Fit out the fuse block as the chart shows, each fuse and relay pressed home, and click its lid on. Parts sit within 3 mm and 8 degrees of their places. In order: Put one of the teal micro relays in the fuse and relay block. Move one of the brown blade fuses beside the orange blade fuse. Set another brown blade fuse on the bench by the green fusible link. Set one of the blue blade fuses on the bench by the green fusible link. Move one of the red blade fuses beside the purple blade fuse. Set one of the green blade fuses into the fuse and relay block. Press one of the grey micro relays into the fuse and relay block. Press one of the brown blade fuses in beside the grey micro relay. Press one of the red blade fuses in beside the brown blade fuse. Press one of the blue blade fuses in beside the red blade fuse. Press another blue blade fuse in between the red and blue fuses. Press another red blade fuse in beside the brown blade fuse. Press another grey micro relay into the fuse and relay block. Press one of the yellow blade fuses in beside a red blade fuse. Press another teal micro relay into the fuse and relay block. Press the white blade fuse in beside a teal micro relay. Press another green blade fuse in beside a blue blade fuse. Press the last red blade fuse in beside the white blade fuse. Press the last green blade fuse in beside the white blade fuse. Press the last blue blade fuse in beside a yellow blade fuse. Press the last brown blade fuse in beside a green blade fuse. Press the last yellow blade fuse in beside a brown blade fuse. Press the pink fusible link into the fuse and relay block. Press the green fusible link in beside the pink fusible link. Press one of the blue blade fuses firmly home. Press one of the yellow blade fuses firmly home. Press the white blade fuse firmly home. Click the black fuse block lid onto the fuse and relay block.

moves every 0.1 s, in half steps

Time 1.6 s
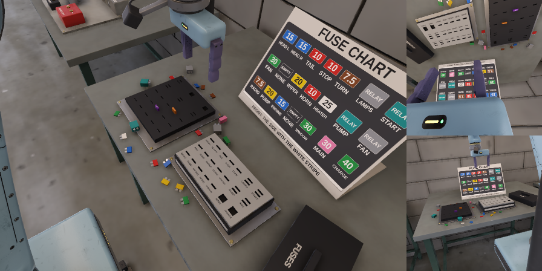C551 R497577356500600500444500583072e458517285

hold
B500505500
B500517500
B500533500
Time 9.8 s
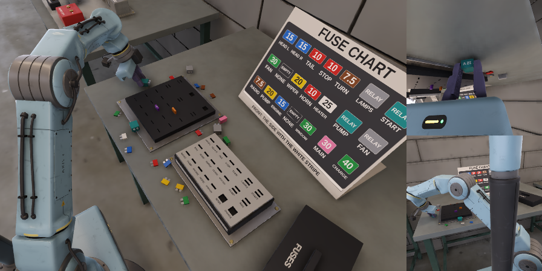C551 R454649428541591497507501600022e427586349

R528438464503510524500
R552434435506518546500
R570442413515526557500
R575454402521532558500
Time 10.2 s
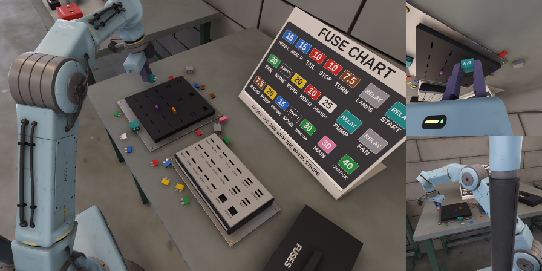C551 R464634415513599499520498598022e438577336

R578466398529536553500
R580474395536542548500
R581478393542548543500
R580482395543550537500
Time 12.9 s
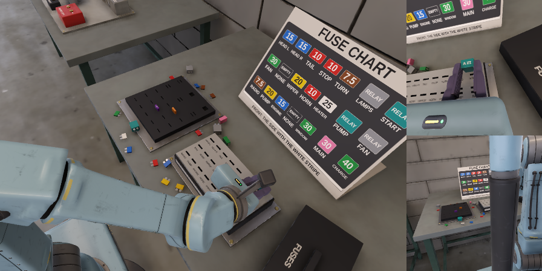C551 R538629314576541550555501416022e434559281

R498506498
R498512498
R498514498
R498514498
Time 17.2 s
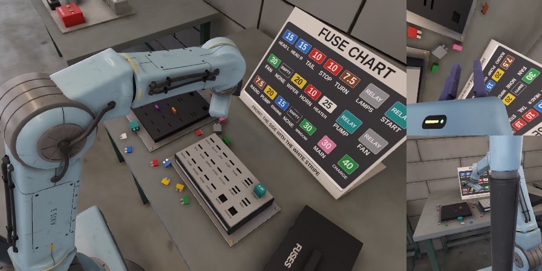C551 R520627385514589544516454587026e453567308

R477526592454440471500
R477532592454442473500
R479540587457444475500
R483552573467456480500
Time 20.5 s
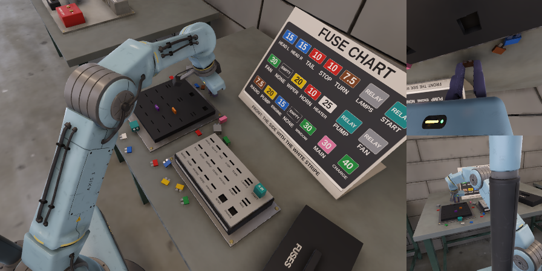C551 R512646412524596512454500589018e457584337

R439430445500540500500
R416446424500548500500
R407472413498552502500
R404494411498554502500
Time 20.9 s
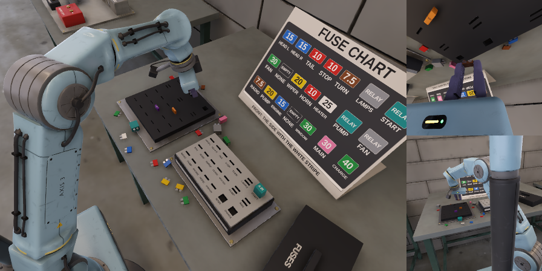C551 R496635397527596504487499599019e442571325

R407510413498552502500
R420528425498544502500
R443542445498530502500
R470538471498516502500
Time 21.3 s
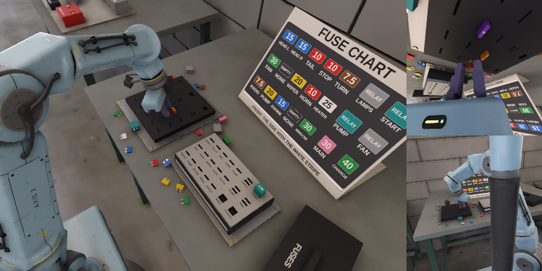C551 R479640381525597496519500598018e433564313

R489524491
R498514500
hold
hold
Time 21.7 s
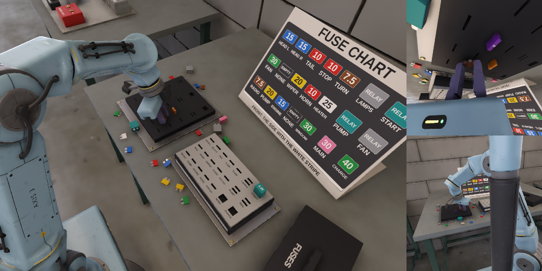C551 R478643380525597495521500598018e433564313

hold
R500502500
R500506500
R500508500
R500508500
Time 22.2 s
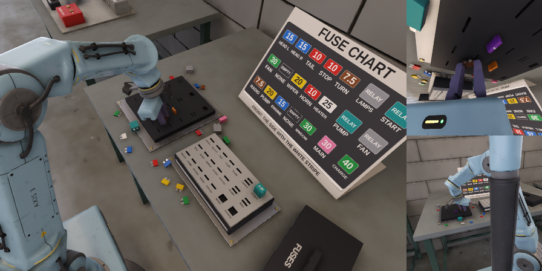C551 R478644380525597495521500598018e433565314

R500506500
R500506500
R500500500
hold
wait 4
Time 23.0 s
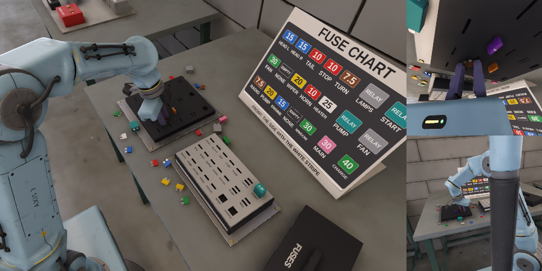C551 R478645380525597495521500598018e433565314

R502500500500500500510
R502500500500500500507
hold
hold
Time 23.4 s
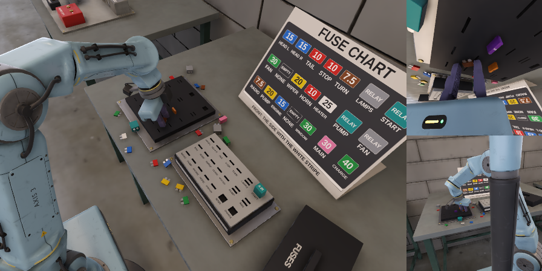C551 R478645380525597495521500598025e433565314

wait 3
R500496502
R500490502
R500482500
R500476502
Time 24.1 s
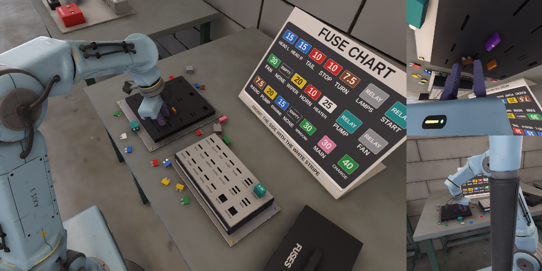C551 R478643380525597495521500598025e433565313

R508476513
R520480530500498500500
R542484559500496500500
R559488585500496500500
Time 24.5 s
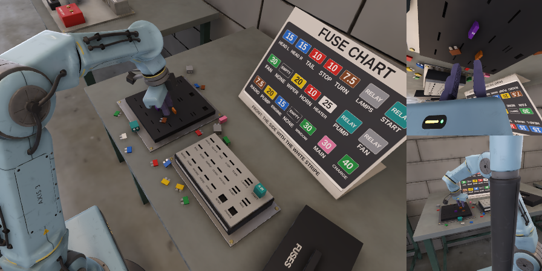C551 R483638387525597495520500598025e435567319

R567498599500496500500
R567502601500494498500
R564506595
R559510585502496500500
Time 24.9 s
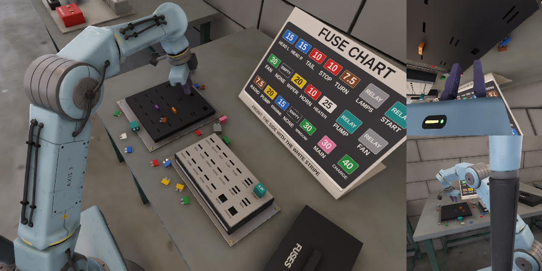C551 R497638408525597495516501599025e445581339

R554514576502496500500
R547522567
R532526546502498500500
R517524522
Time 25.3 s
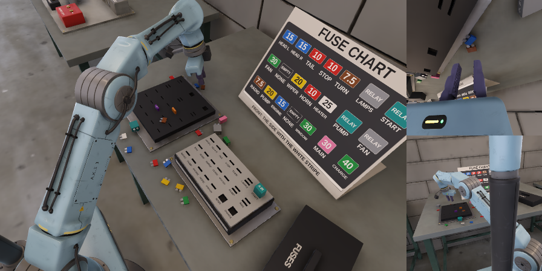C551 R506642423525597496514501599025e454597353

R503514506
hold
hold
hold
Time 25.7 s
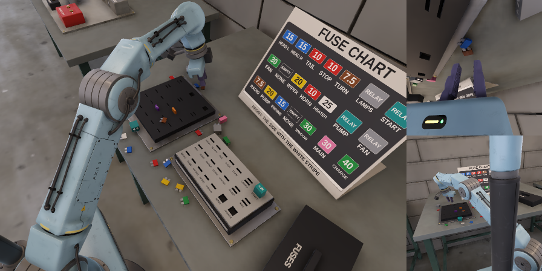C551 R506644423525597497514500599025e455598353

hold
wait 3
R500514500500498498500
R500528500500496496500
R500528500
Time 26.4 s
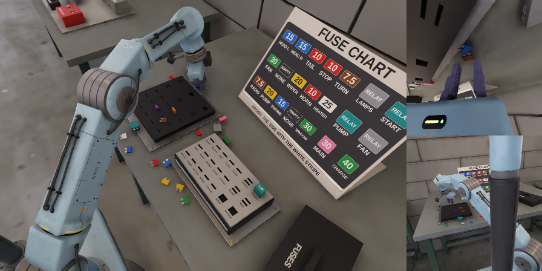C551 R506648423527596497512500599025e454597353

R500520500
R500514500
R500510500500500500493
hold
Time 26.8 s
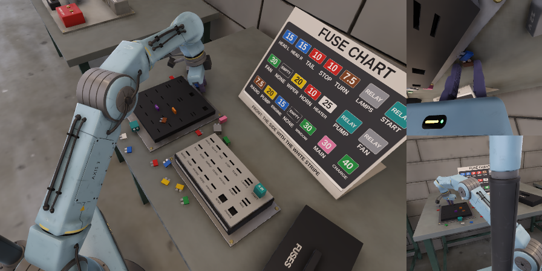C551 R507650423527596497512500599025e454597353

R500502498
hold
R500500498
hold
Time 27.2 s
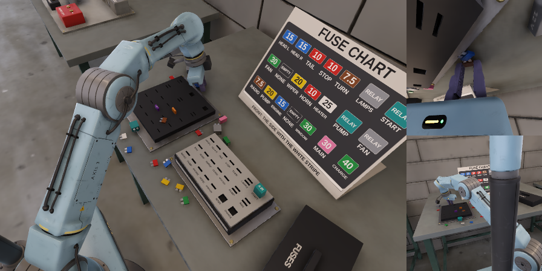C551 R506650423527596497512500599019e453597353

R500500500500500500493
hold
hold
R500500500500500500490
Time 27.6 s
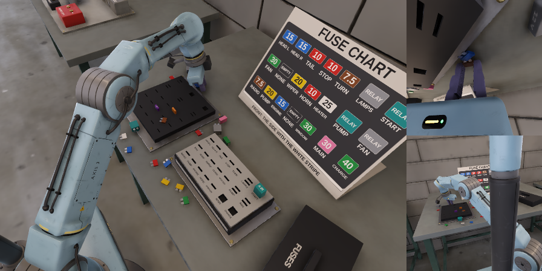C551 R506650423527596497512500599018e453597353

hold
hold
hold
R502482498
R505462491500504500500
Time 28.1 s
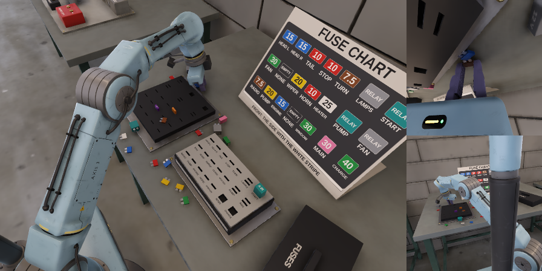C551 R507649423527596497512500599018e453597353

R521452461500516500500
R540456431500528500500
R553466407500534502500
R556482398500536502500
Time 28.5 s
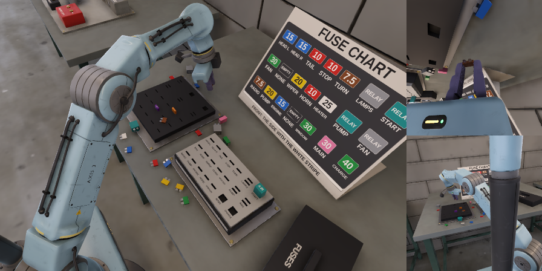C551 R514640409526596492530500595018e455590346

R559494394500538502500
R557500394500538500500
R556512398498536500500
R552520403498534502500
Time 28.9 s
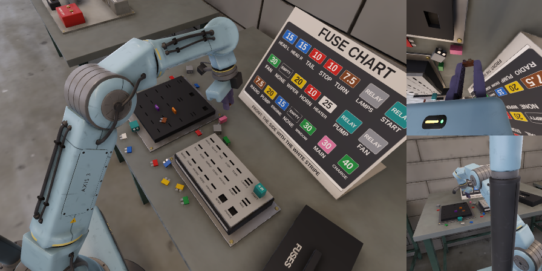C551 R527640386522596486555500583018e458583336

R544532420500526502500
R530538446500516500500
R515534472500508500500
R503522492
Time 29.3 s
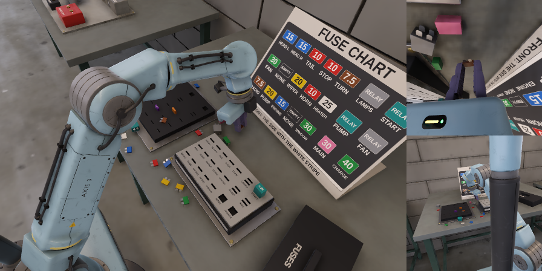C551 R534647373519597483567500574018e461582332

R498510500
hold
hold
hold
R500502500
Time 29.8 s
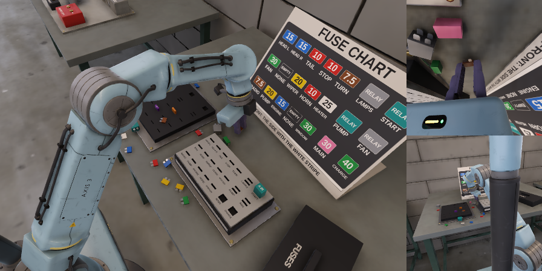C551 R534649373519597483567500575018e461582332

R500506500
R500508500
R500508500
R500506500
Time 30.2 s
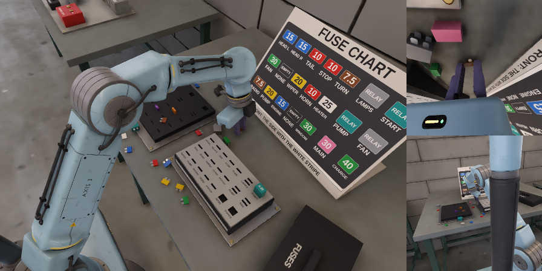C551 R534650373519597483567500575018e462582333

R500506500
R500500500
hold
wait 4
R500500500500500500510
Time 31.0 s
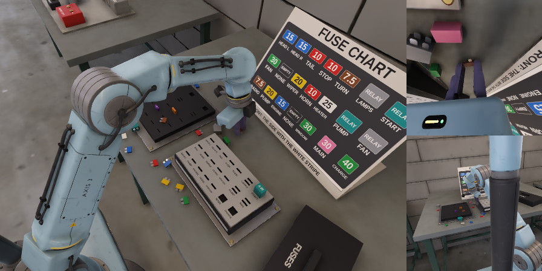C551 R534650373519597483567500575018e462582333

R500500502500500500507
hold
hold
R502500500
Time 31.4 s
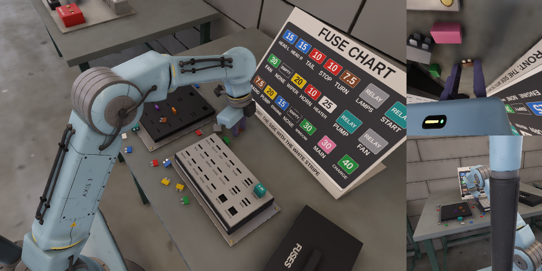C551 R534650374519597483567500575025e462583333

hold
R500500500
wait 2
R500496500
R500490500
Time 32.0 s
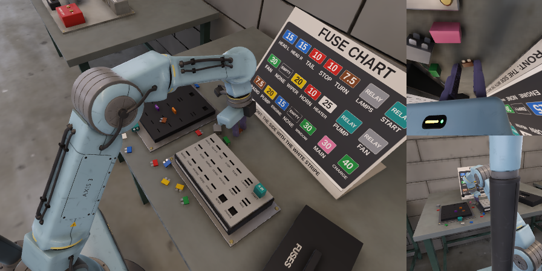C551 R534650374519597483567500575025e462583333

R500482500
R500474502
R493470511500492502500
R485472526499480504500
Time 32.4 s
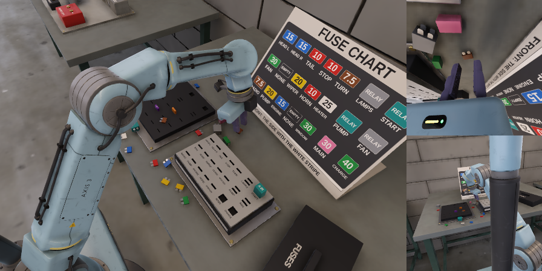C551 R534646374519597483566500575025e461582332

R466474555501460506500
R447480579501442510500
R437484590501434512500
R436490599502432514500
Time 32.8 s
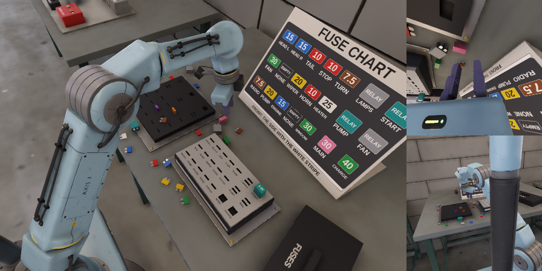C551 R523640390517598491531503595025e460583334

R434494601502432514500
R434498599501434512500
R433502597501434512500
R437506590501438512500
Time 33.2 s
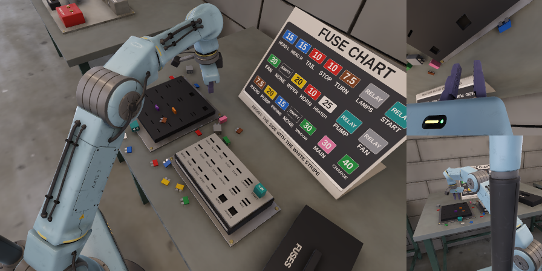C551 R508639412510600499479503598025e460590344

R447512577503450510500
R461514557503464508500
R480516531500480504500
R494516513
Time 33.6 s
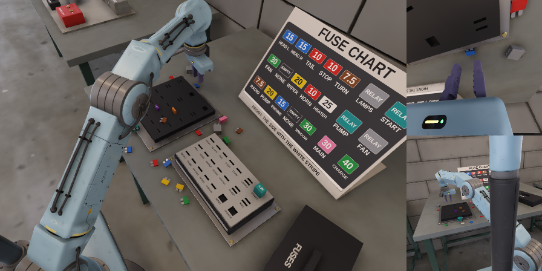C551 R499642425504600501452501588025e460599352

R500510502
hold
hold
hold
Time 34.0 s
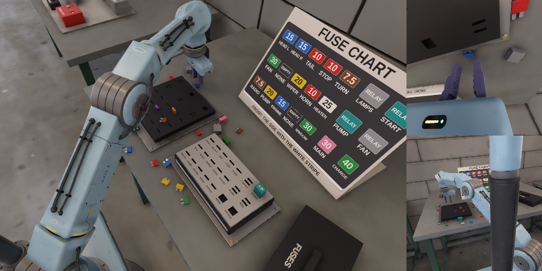C551 R499644425504600501452501588025e460599352

hold
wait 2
R502514502500500502500
R504528503499500504500
R502530502
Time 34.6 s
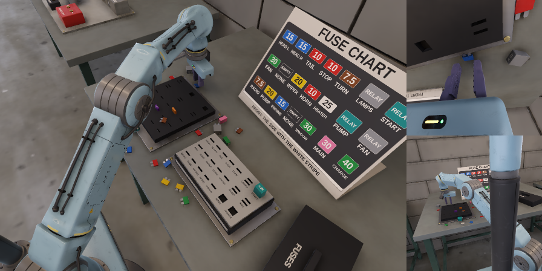C551 R500648425502600501452500588025e461601352

R498520498
R498512498
R498510500500500500493
R500504498
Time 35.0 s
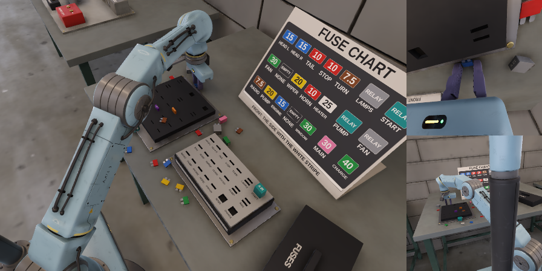C551 R499650425502600501452500588019e461600352

hold
R502500498
R500502500500500500491
R500500500500500500491
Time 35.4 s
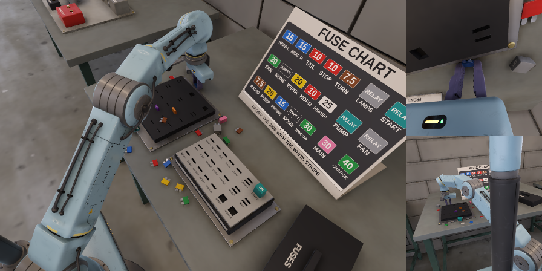C551 R500650425502600501452500588019e461600352

R500500500500500500491
hold
hold
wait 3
R501480496500502500500
